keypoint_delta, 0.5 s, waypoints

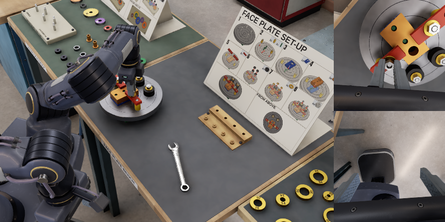R -198 736 414, 0 100 0, -35 0 -94, 110. L -130 926 1035, 0 100 0, 21 0 98, 15. Base. Camera 1046, -1 70 71, 100 1 0

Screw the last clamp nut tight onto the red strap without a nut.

R500500500 L500502500502500484498500516 B500500500
